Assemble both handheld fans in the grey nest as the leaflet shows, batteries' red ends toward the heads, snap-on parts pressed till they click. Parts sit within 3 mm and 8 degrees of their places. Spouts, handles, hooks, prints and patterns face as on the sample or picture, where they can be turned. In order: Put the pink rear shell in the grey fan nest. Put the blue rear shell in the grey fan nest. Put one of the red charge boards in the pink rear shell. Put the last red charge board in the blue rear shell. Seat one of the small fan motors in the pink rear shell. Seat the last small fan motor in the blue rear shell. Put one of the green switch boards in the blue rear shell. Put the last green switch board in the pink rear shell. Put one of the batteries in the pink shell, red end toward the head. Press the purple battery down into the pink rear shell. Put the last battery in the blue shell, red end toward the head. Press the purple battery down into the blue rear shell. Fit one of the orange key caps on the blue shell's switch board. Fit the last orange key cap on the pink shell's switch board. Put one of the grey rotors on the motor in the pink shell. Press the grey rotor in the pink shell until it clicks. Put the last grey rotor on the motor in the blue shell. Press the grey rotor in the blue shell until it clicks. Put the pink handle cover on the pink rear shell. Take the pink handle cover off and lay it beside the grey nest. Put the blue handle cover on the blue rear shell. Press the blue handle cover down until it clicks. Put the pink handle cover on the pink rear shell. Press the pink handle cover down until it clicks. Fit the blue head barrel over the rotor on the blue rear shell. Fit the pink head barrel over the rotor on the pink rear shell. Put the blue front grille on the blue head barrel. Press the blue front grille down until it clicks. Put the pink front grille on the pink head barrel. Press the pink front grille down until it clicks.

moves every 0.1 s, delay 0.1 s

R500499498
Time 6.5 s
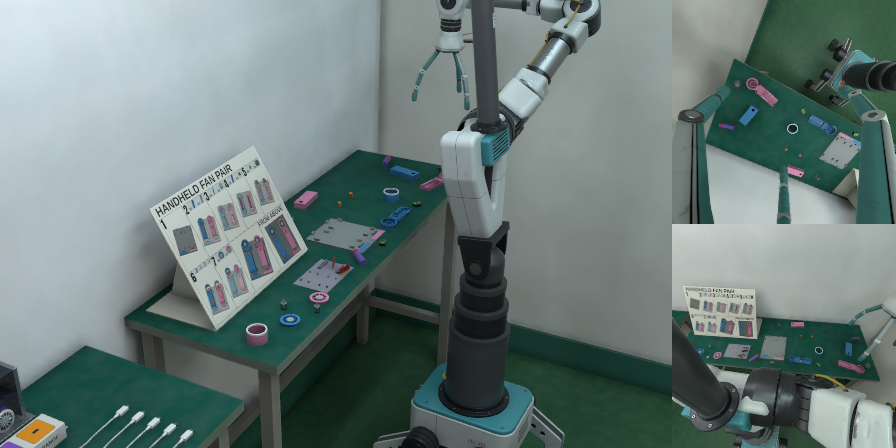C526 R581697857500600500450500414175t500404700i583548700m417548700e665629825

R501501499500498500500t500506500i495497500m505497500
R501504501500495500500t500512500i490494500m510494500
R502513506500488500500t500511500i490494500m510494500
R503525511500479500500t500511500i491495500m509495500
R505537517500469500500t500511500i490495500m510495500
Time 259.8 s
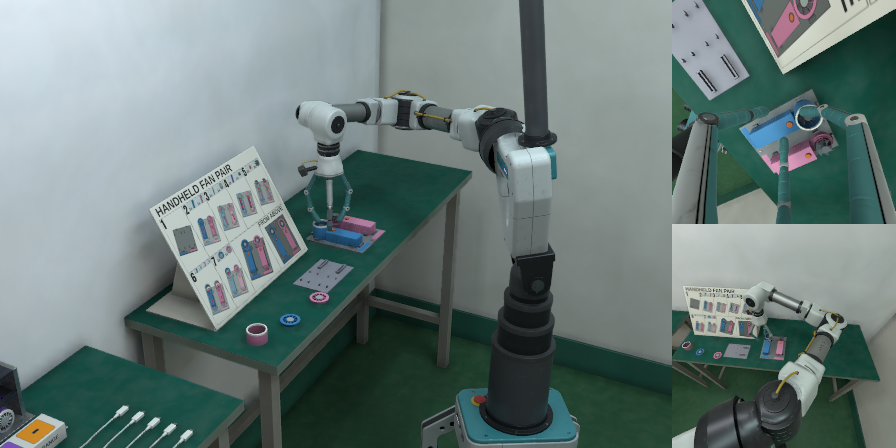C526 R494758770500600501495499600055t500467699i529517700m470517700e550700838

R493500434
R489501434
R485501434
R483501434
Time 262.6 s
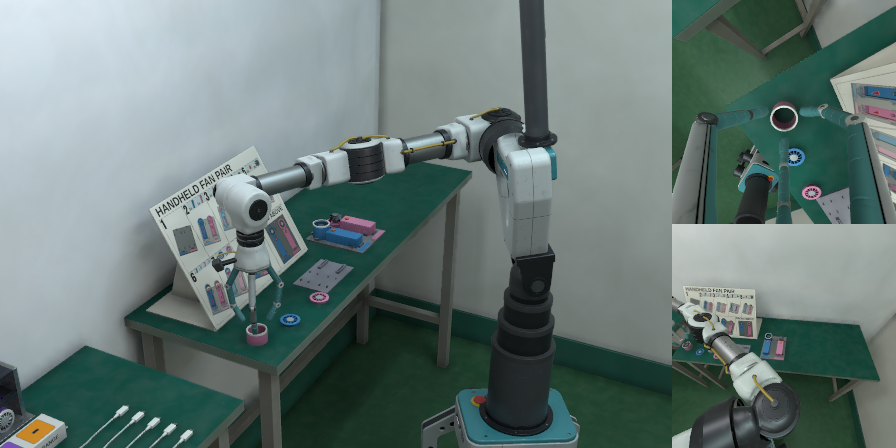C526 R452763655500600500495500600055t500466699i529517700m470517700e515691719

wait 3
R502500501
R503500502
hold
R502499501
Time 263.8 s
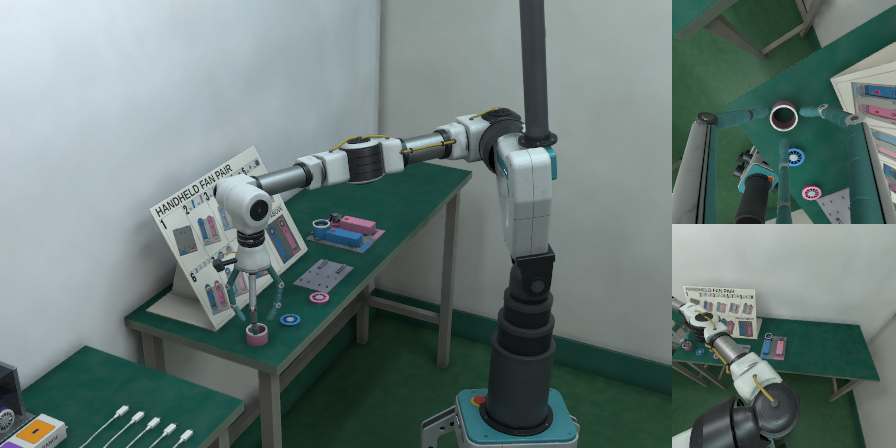C526 R452763655500600500495500600055t500466699i529517700m470517700e514692720

R503511500
R503515500
R504514500
R503511500
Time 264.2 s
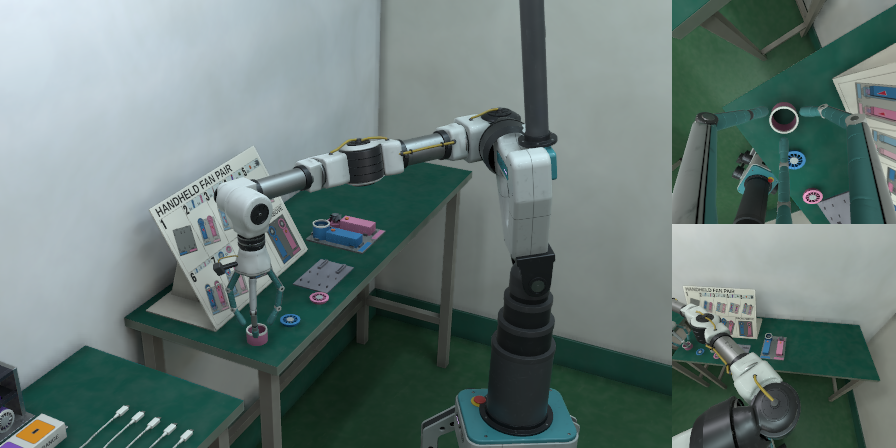C526 R452767655500600500495500600055t500466699i529517700m470517700e514694720

R503506500
hold
hold
Rt500502500i498498500m503498500
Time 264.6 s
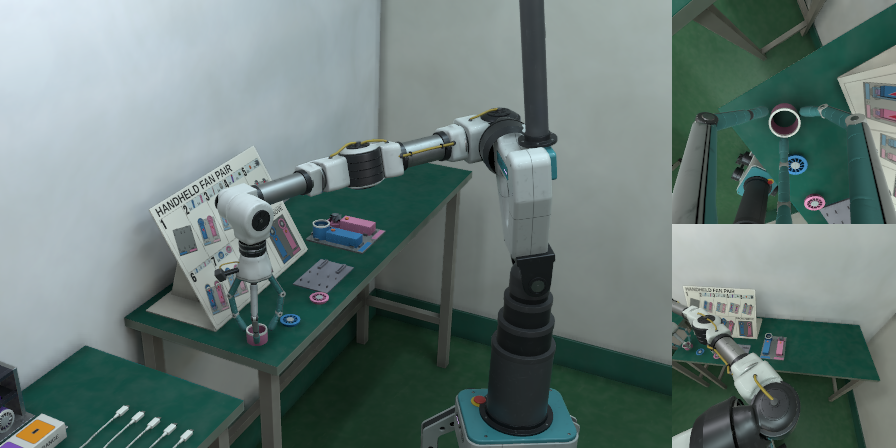C526 R453769655500600500495500600055t500466699i529517700m470517700e514695721

Rt500505500i496497500m505497500
Ri496497500m505497500
Rt500504500i496498500m505497500
Rt500504500i495498500m505497500
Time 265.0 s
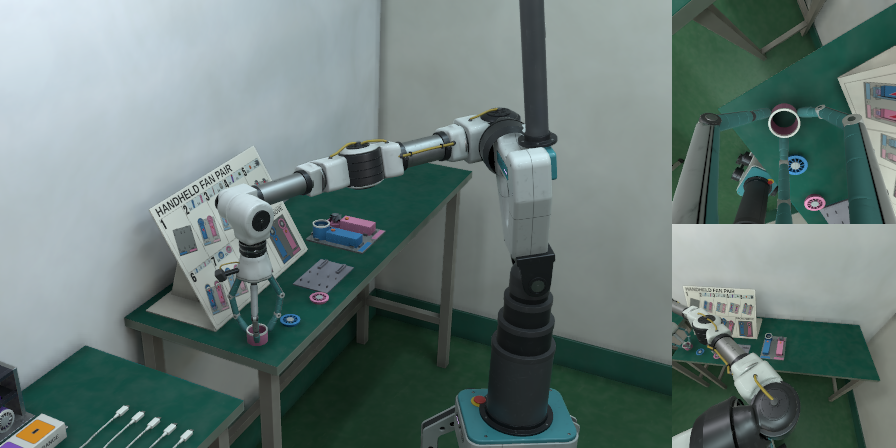C526 R453769655500600500495500600045t500471699i526515700m476514700e514695721

Rt500504499i494497498m506496498
Rt500513496i483490494m517490494
Rt500521493i473484490m528484489
Rt500523493i471483489m530483488
hold
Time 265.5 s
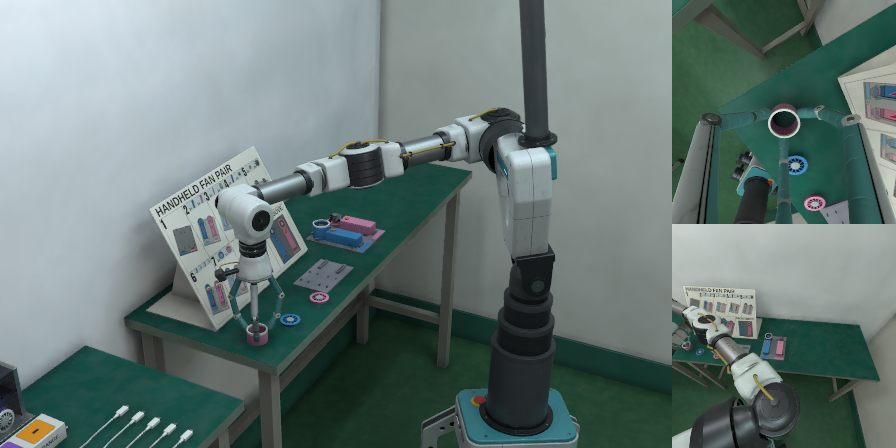C526 R453769655500600500495500600041t500473698i524514699m477514699e514695721

Ri471483489m529481488
Rt500521494
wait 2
R501494501
R502489502
R504484508
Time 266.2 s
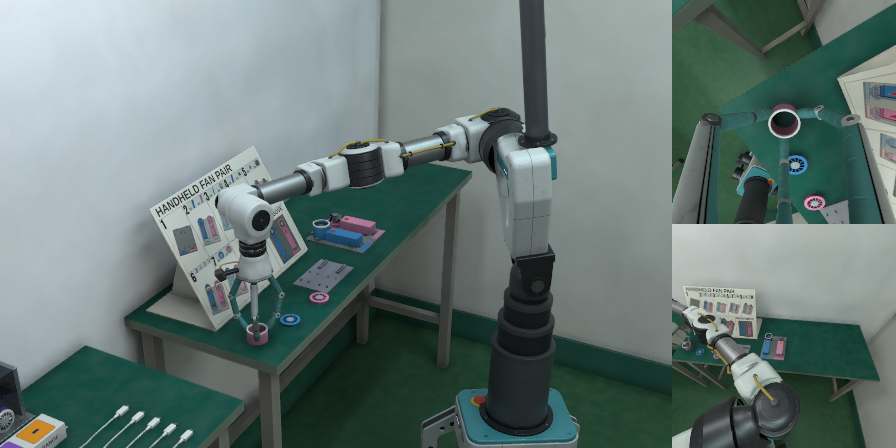C526 R453768655500600500495500600041t500473698i524514699m477514699e514695721

R508483517
R513486531
R518489544
R521492554
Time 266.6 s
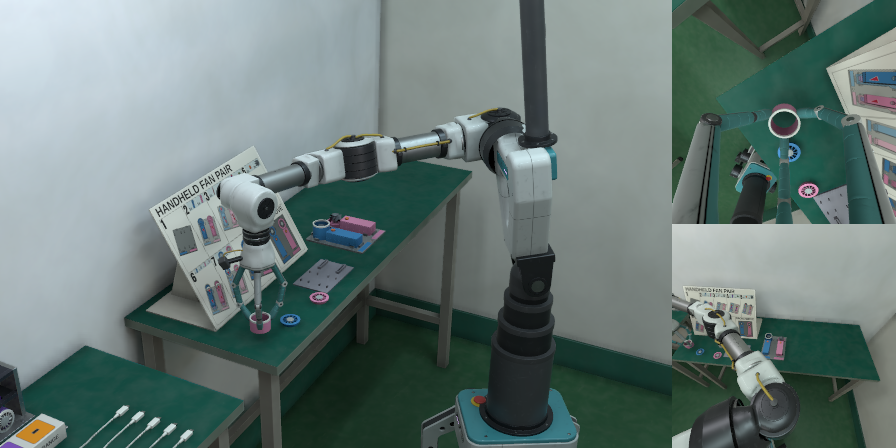C526 R456764663500600500495500600041t500473698i524514699m477514699e509695736

R523492561
R524493563
R525493564e500510572
R525493564e505510569
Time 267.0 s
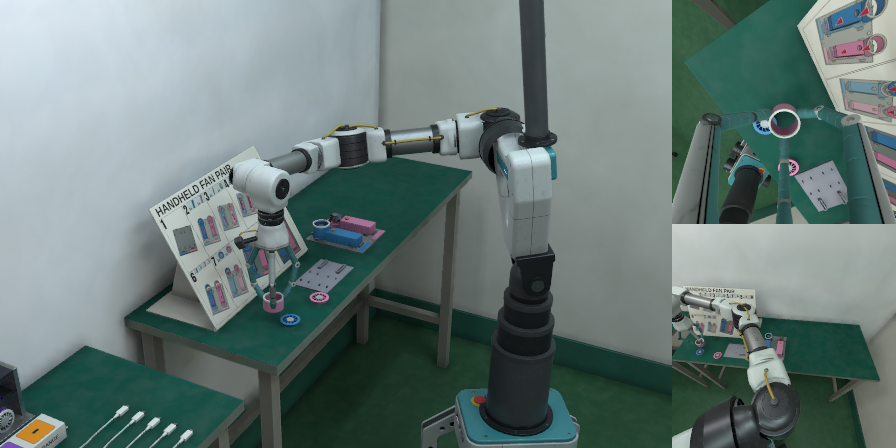C526 R463762684499600499495500600041t500473698i524514699m477514699e507697762

R524493564
R524492564
R523493564
R523493564
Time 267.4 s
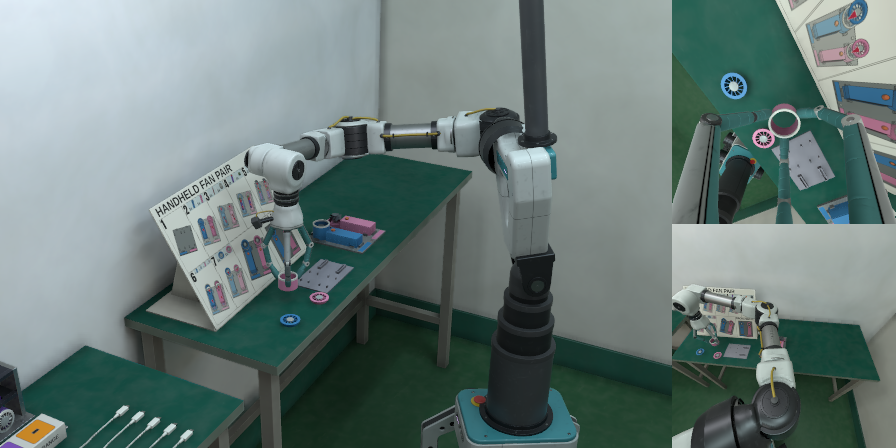C526 R470760705499600499495501600041t500473698i524514699m477514699e511699784

R522493565
R522493565
R521492564
R521492564
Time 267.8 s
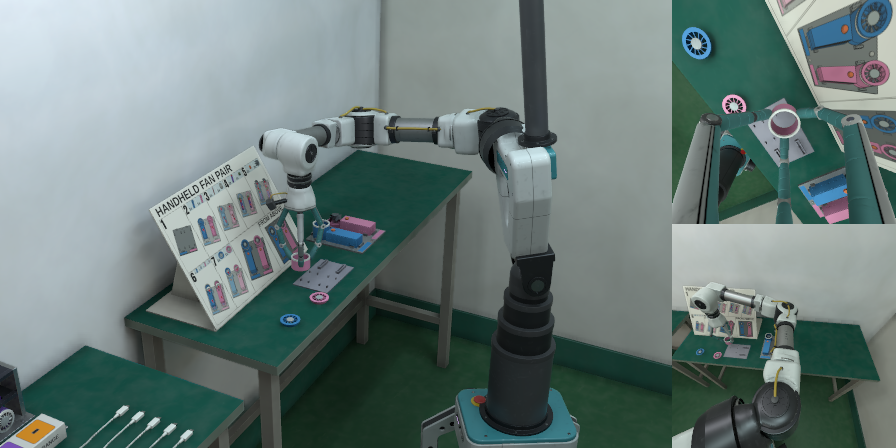C526 R477758726500600499495501600041t500473698i524514699m477514699e519699804

R521492564
R521493565
R520493565
R520493565i470484489m529480488
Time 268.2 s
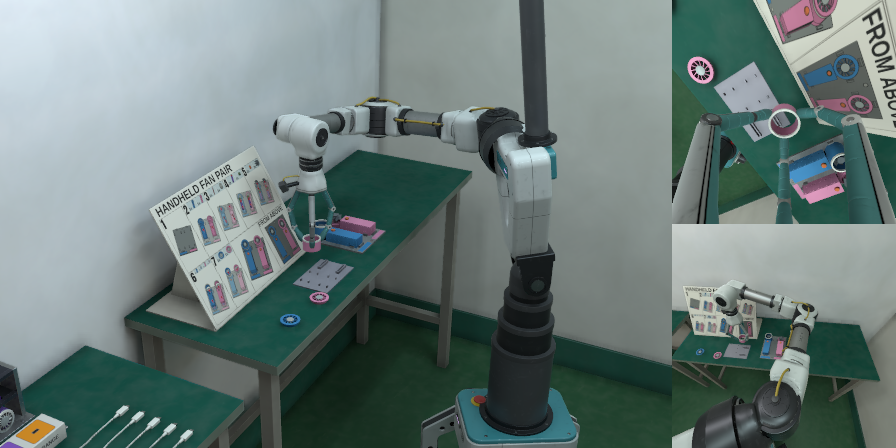C526 R484756748500600499495501600041t500473698i524514699m477514699e531698822

R520493565
R519492565
R519492565501500500500
R519492565
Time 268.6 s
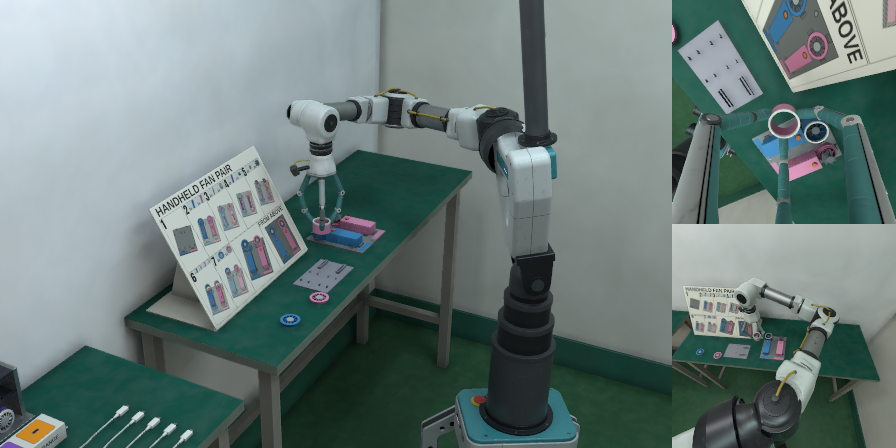C526 R490754769500600499495501600041t500473698i523514699m476513699e547696836

R518493565
R517495563
R516498560i472483489m530482488
R514506550
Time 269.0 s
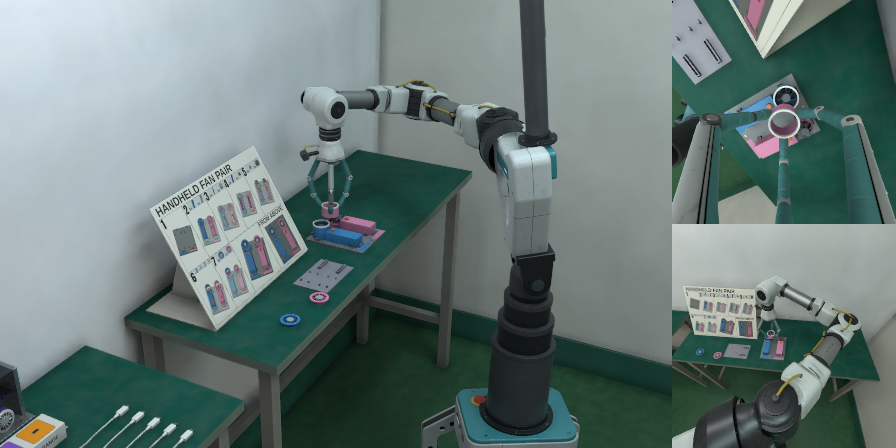C526 R495752790500600500495500600041t500473698i523514699m476513699e564694846

R511513539
R507515524
R504513512
R502508504
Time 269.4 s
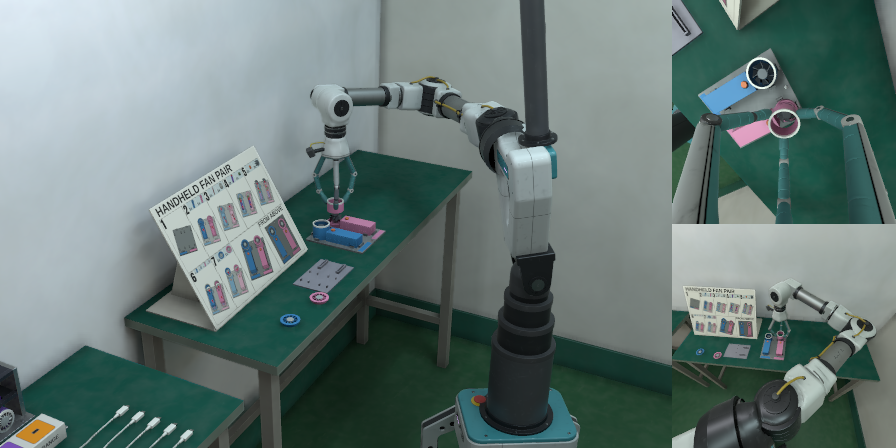C526 R498757801500600500495500600041t500473698i523514699m477514699e572693849

R501504501
hold
R501501499
hold
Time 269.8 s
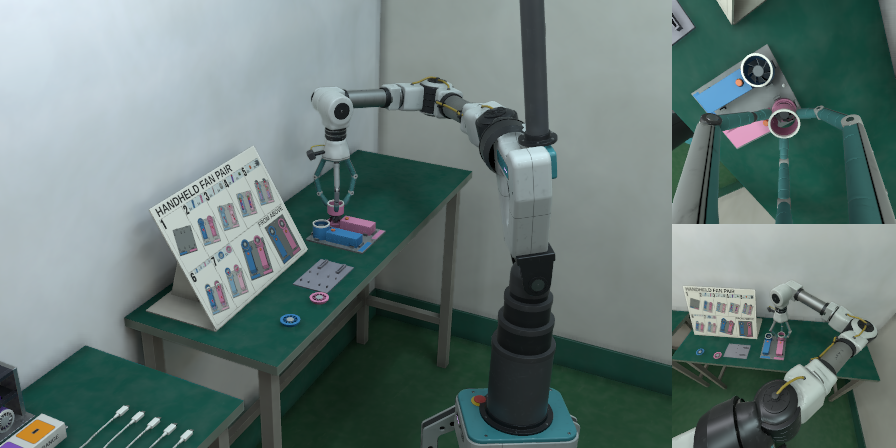C526 R498758801500600500495500600041t500473698i523514699m477514699e573694849

hold
hold
R501499499
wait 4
R500499498
hold
hold
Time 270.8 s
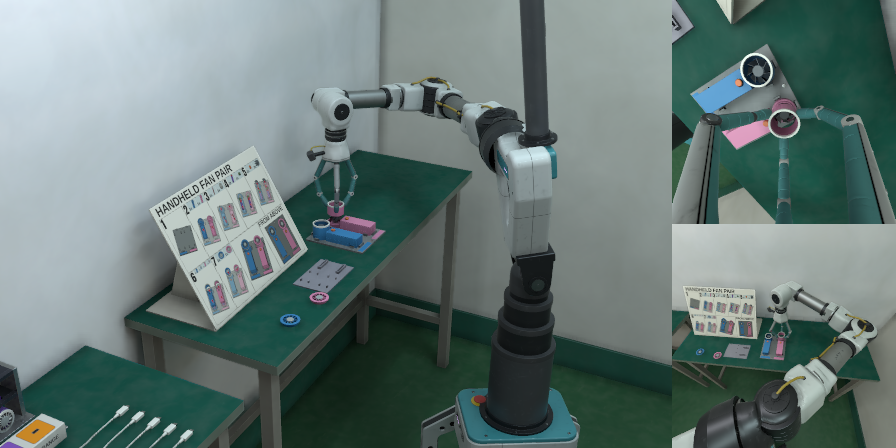C526 R498759801500600500495500600041t500473698i523514699m477514699e572694849

R501498498
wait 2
R500499499
R500500499
R500502499
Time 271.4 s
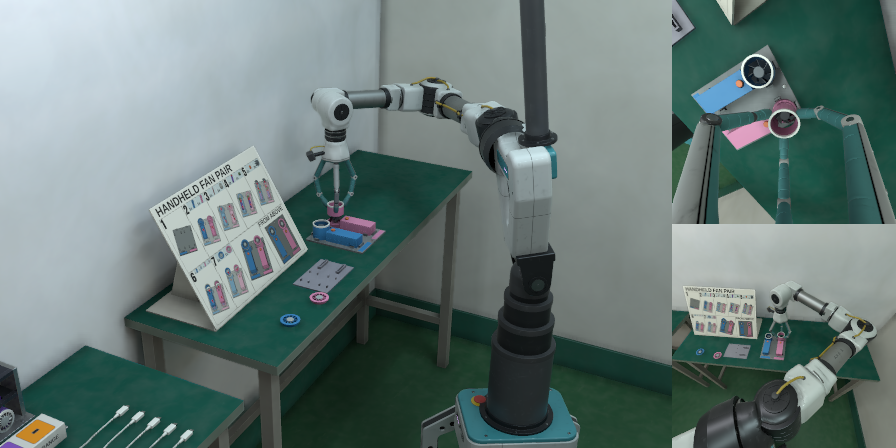C526 R498759801500600500495500600041t500473698i523514699m477514699e572694849

R500503499
R501504499
R501505499
R501505499
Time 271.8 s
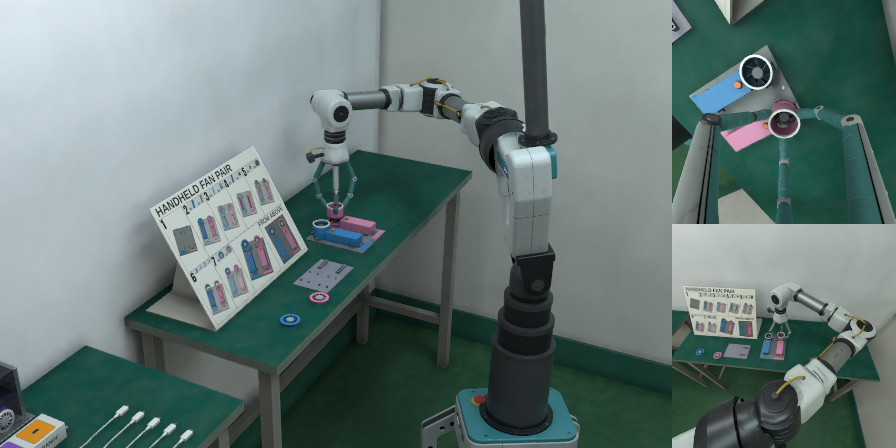C526 R498761801500600500495500600041t500473698i523514699m477514699e572694849

R501506499t500520494i472483489m530481487
R501506499
R501506499
R501506499
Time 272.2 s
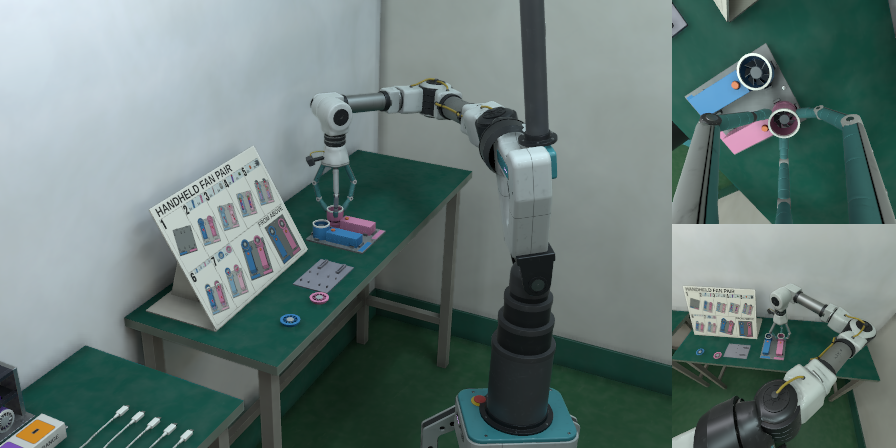C526 R498763801500600500495500600041t500473698i524513699m477513699e572695849

R501506499
R501506499
R501506499
R501506499
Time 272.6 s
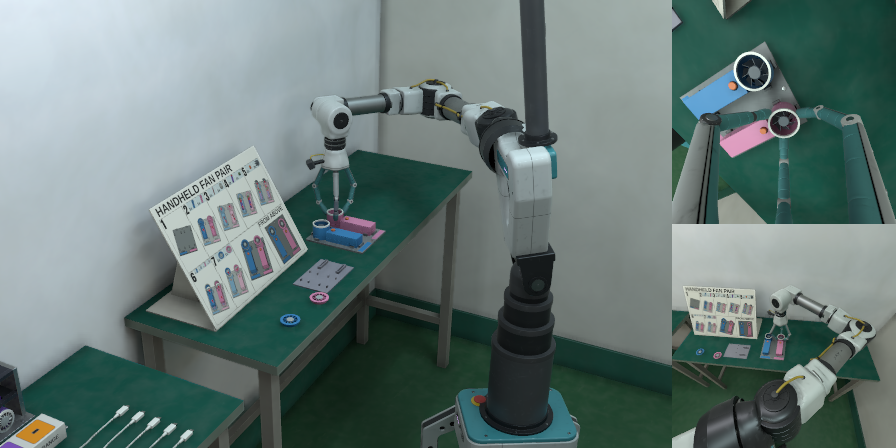C526 R498765801500600500495500600041t500473698i524513699m477513699e572695849

R501507499
R500508499
R500509499
hold
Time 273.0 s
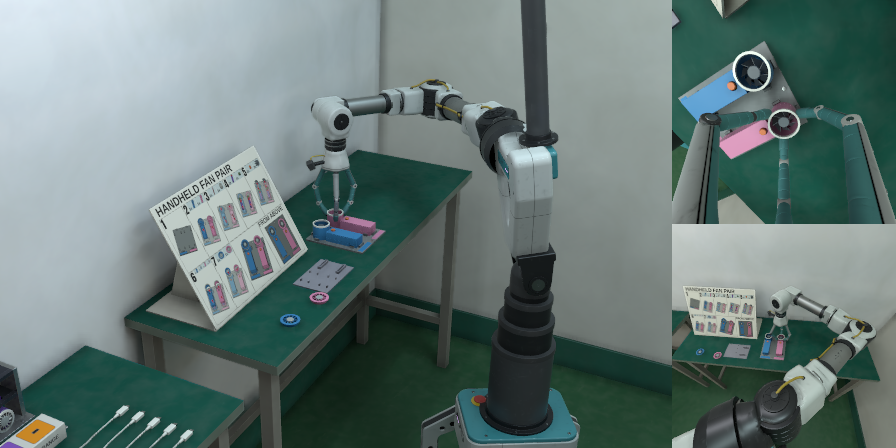C526 R498766801500600500495500600041t500473698i523513698m477513698e572695849

Rt500522494m529483490
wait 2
R501504499
R501501499t500516496i479488493m522487493
R501500499t500506499i492496498m508495498
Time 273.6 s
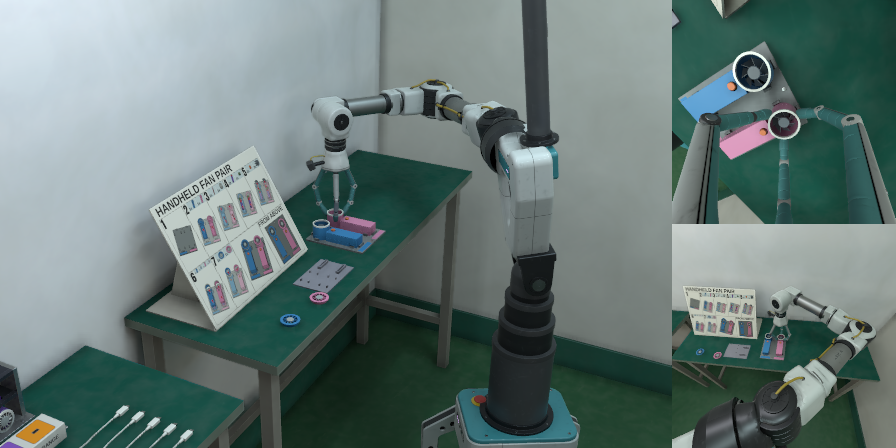C526 R498766801500600500495500600041t500473698i523513698m477514698e572695849

R501500499t500499500i500500501m499500500
Rt500499500i501500500m499500500
R501499499t500498500i501500500m499501500
R501494499t500498500i501501500m499501500
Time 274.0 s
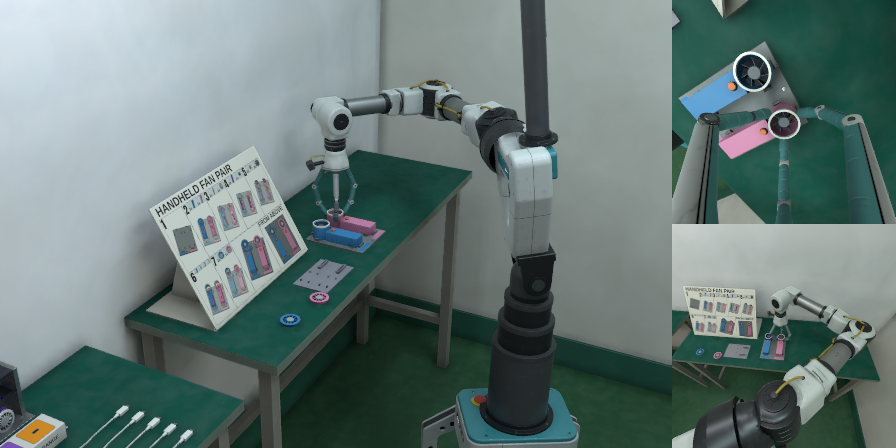C526 R498766801500600500495500600045t500471698i525514699m475515699e572695849

R501487499t500498500i502501500m498501500
R501478497
R501471493t500499500i503501500m498501500e496492499
R500474482t500498501i502501500m498501500
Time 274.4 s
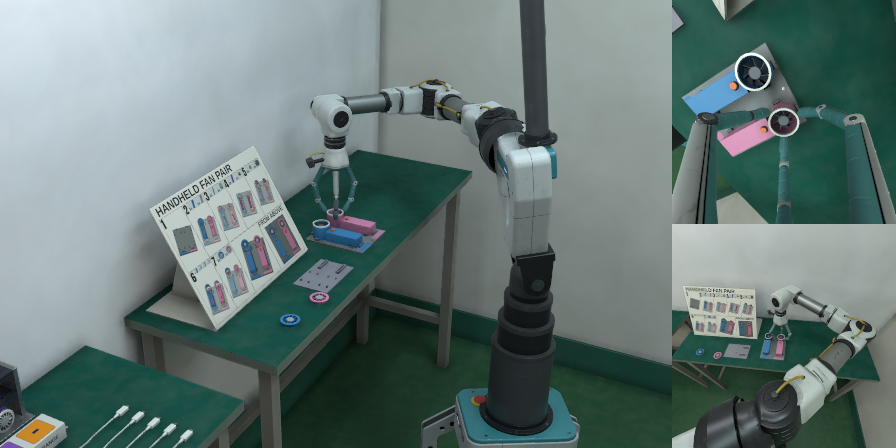C526 R498762801500600500495500600050t500469698i527515699m473516699e572694849

R499480470t500498501
R498491456t500498501m499500501
R496498444m499500501
R495502436
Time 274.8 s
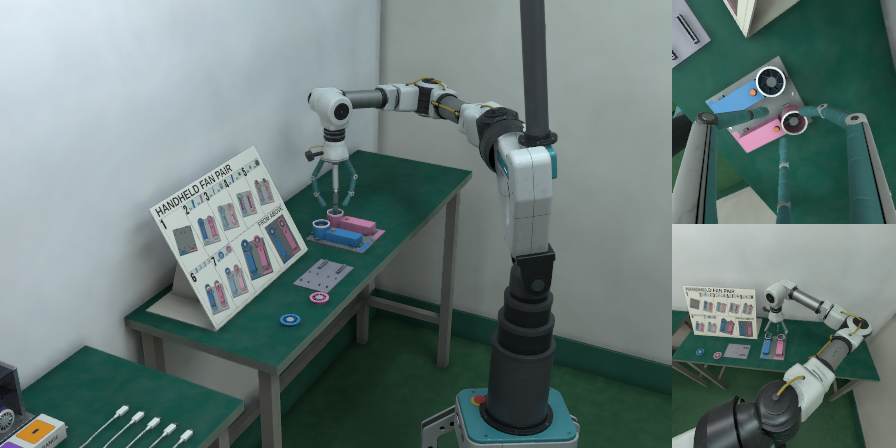C526 R497756791500600500495500600054t500466699i529516699m471517699e563695845

R494504432
R494505431i501501501e453509471
R493505430
R492505430
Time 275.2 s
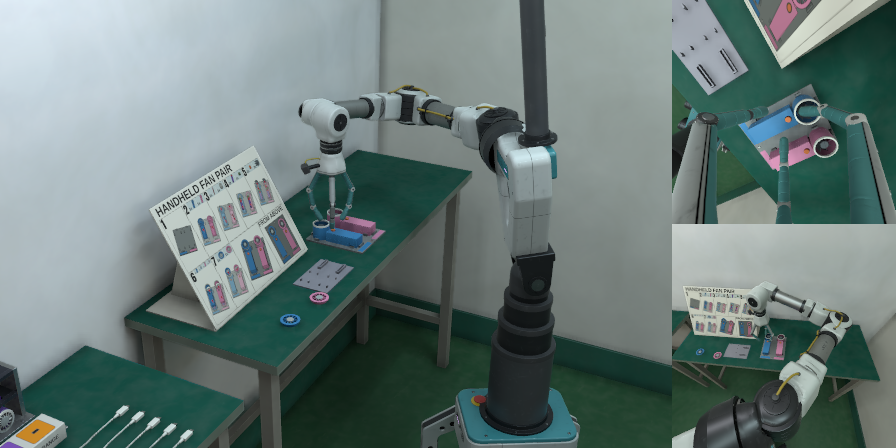C526 R494758769500600500495500600055t500466699i530517700m471517700e547698836

R491505430
R490505431
R489505431
R489505431
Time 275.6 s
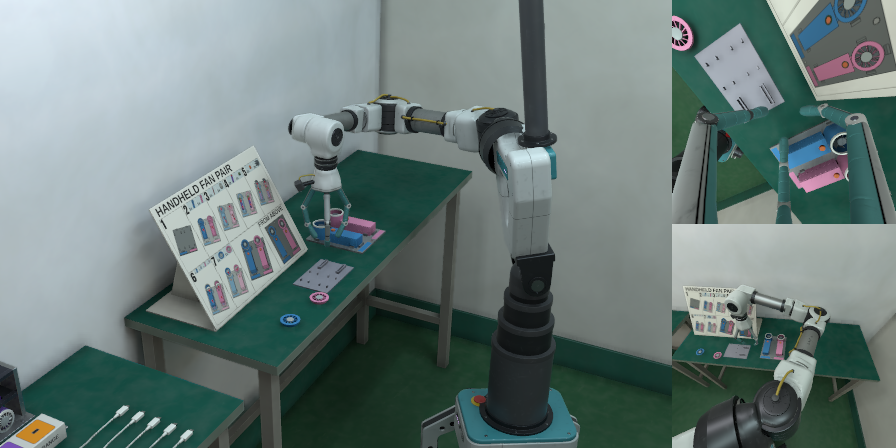C526 R491760747500600501495499600055t500466699i530517700m471517700e531701821

R488505431
R487505431
R486505431
R485505432
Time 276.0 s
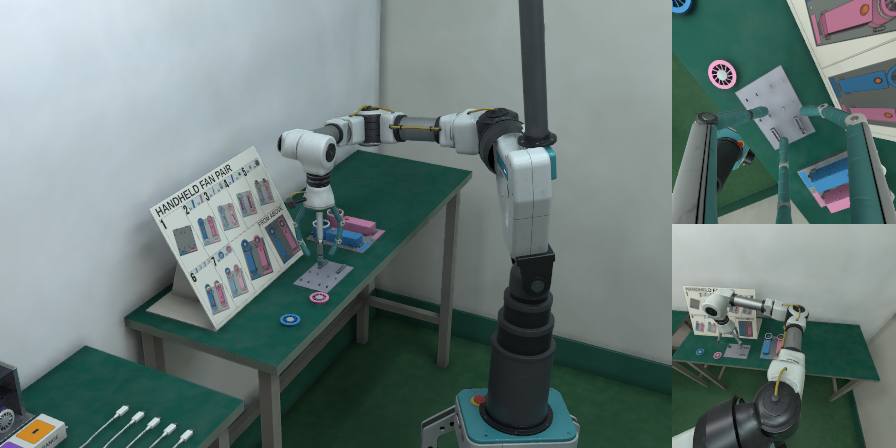C526 R486762725501600501495499600055t500466699i530517700m471517700e519703802

R484505432
R483505433
R482505433
R481505433
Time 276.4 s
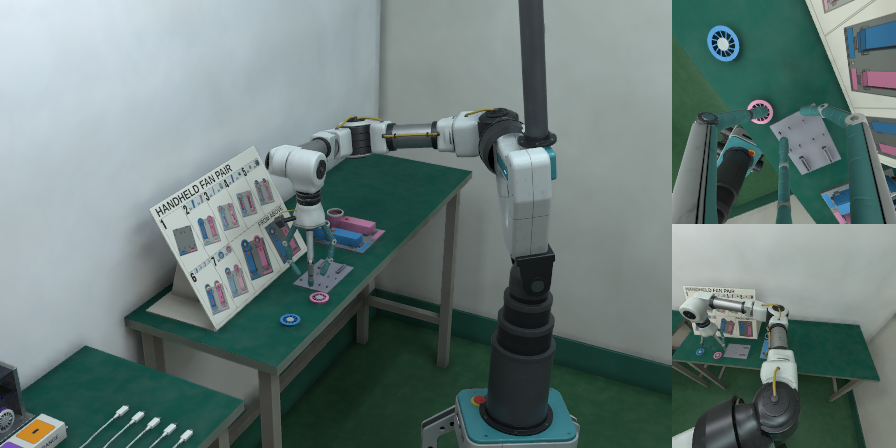C526 R480764703501600501495499600055t500466699i530517700m471517700e511703782

R481505434
R482504439
R483504446
R487503460
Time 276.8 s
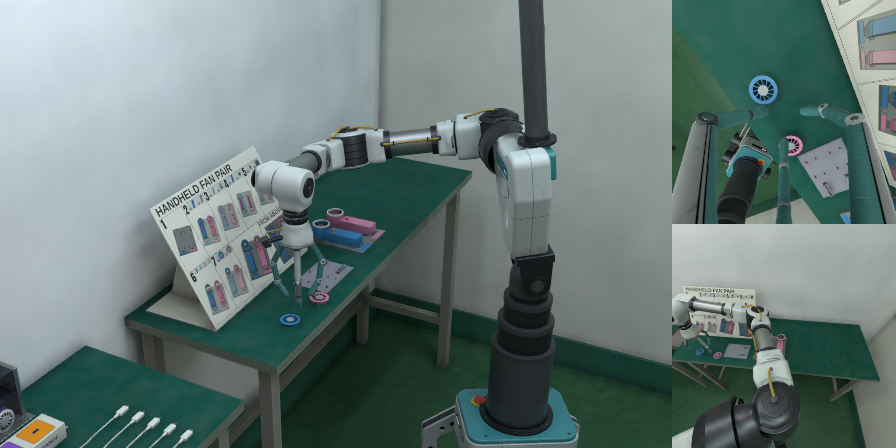C526 R474766682501600501495499600055t500466699i530517700m471517700e508702761

R491502473
R496502485
R499503493
hold
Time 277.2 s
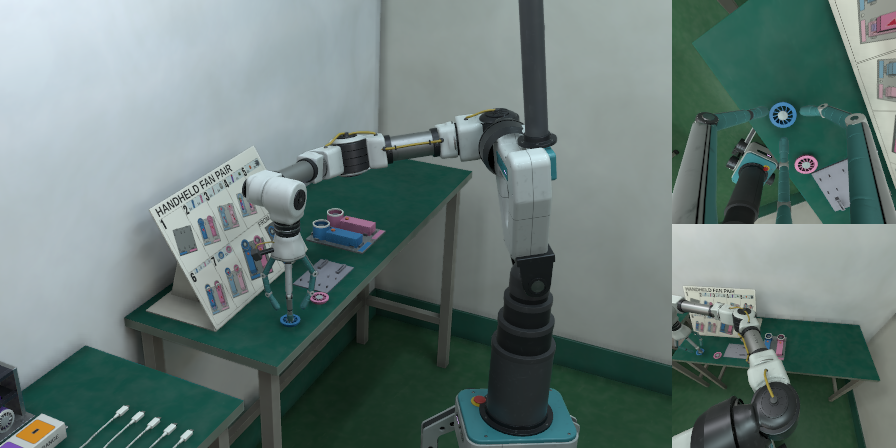C526 R470767673500600501495499600055t500466699i530517700m471517700e508702754

R501502499
hold
hold
hold
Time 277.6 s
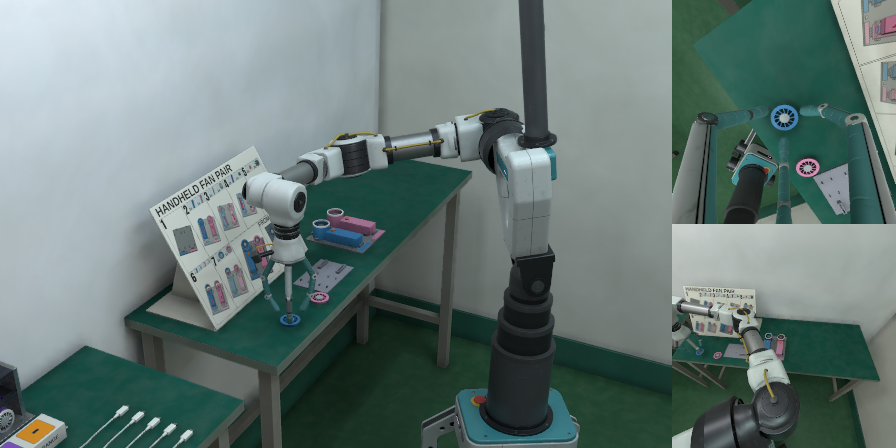C526 R470768673500600500495500600055t500466699i530517700m471517700e508702754

R501501499
R501504500
R501509500
R501512500
R502512500
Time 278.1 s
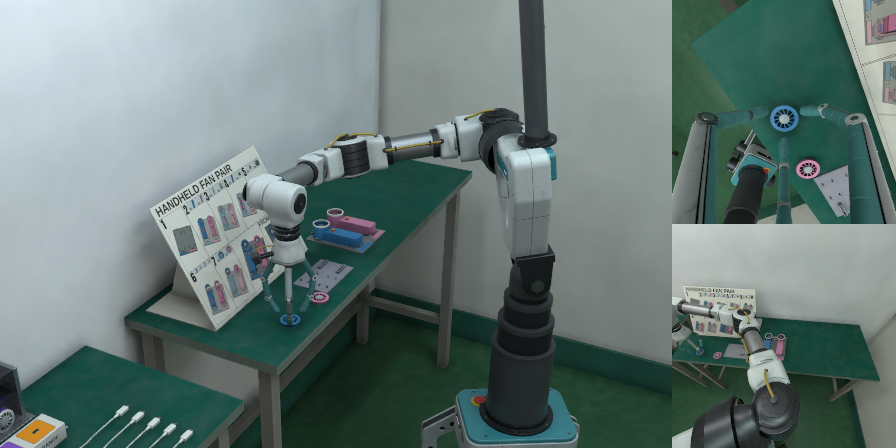C526 R470770673500600500495500600055t500466699i530517700m471517700e508703754

R502510500
hold
hold
hold
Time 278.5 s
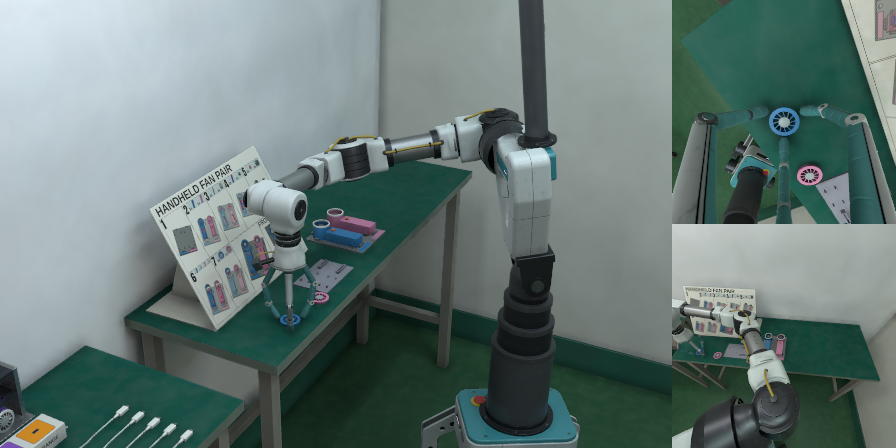C526 R471773673500600500495500600055t500466699i530517700m471517700e508705754

Rt500505500i495497500m505497500
hold
Rt500505500m505497500
Rt500505500i495497500m505497500
Rt500500501i495497500
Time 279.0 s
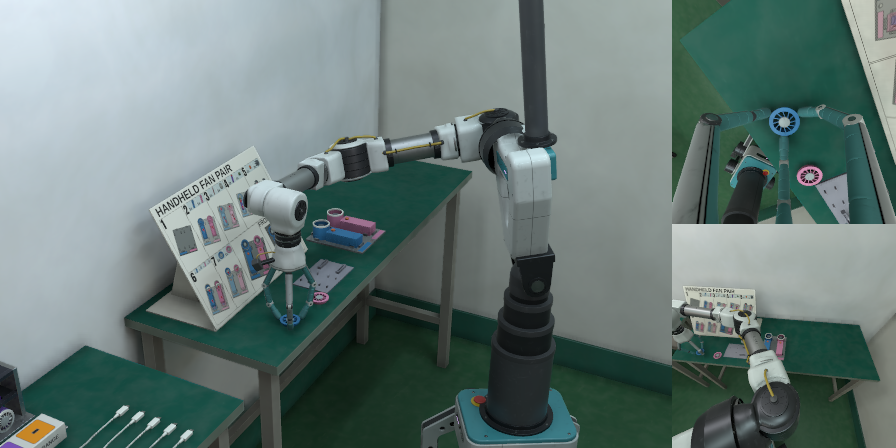C526 R471773673500600500495500600045t500472700i526515700m475514700e508705754

Rt500502500i496498499m503498499
Rt500508498i490494497m510494497
Rt500514496i484491495m516491495
Rt500515495i482490494m518489494
Rt500514496
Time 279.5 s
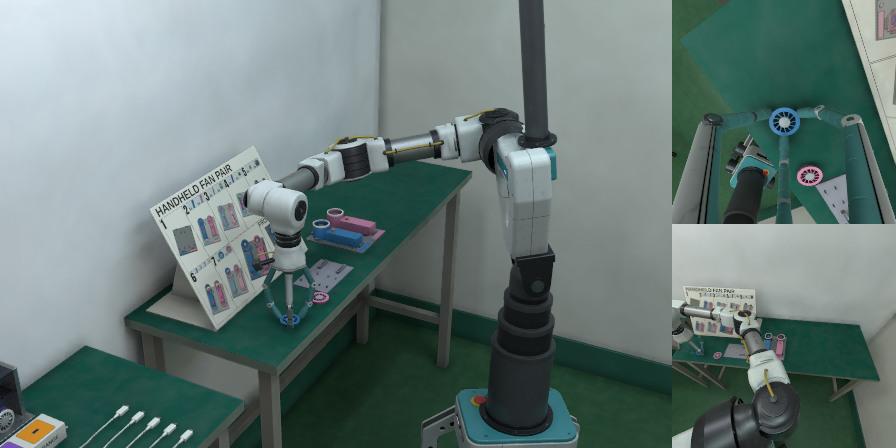C526 R471773673500600500495500600042t500473699i524515700m477514699e508705754

Ri482489494
Rt500513497
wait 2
R501495500
R502490501
R505485507i483488495
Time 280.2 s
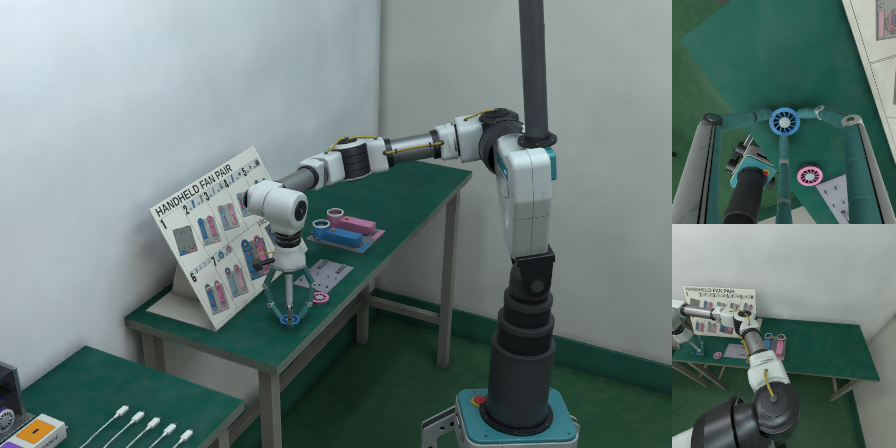C526 R471773673500600500495500600042t500473699i524515699m476513699e508704754

R509484516
R515486530
R520488543
R523490554
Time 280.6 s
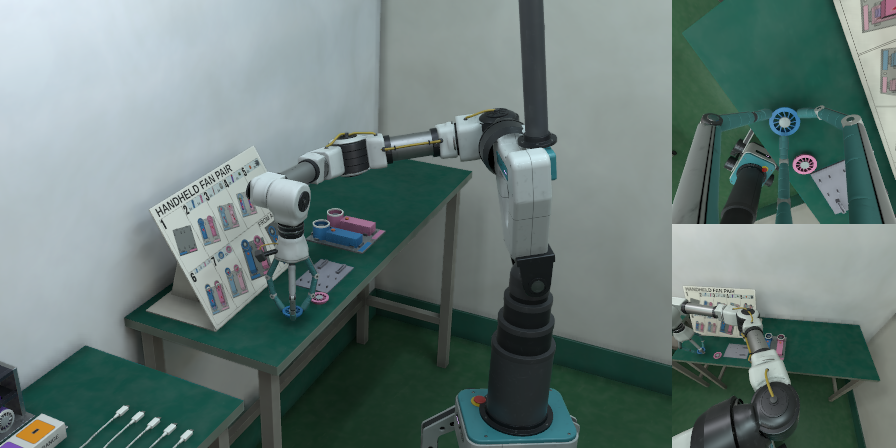C526 R473768680499600500495500600042t500473699i524515700m477513699e508703764

R525491561
R524491565i483487495m518491495
R523491567
R521491567
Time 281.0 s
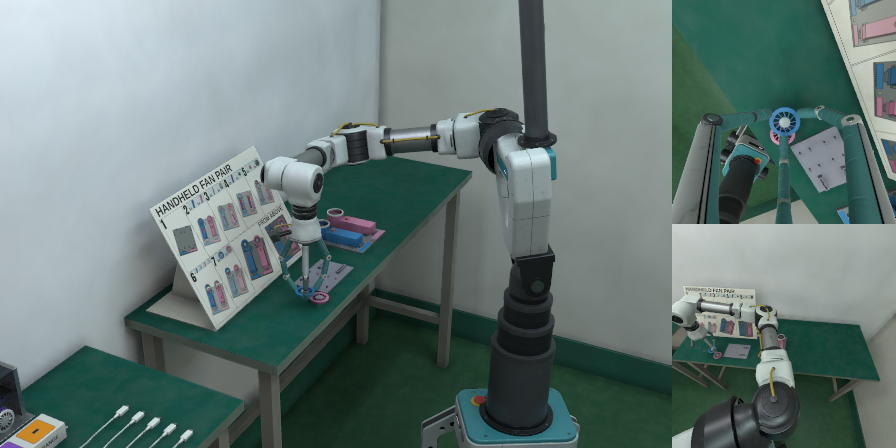C526 R481765699499600500495500600042t500473699i525514700m477514699e512703786

R519491568
R517490568501499499500i482489494m516489495
R514490569
R512490569501498499500
